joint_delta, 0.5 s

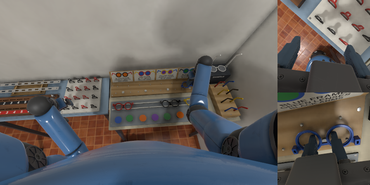R joints 22 25 74 0 -99 -23, 551 -406 37, 0 0 -100, 1 -100 0, 31. L joints 33 -8 136 0 -106 -1, 369 399 155, 32 20 -93, 53 -85 0, 94. Torso joints 700. Base. Camera 95 -4 801, 47 -3 -88, -6 -100 0

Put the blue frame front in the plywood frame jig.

R498504458500538502514 L497501499498500502500
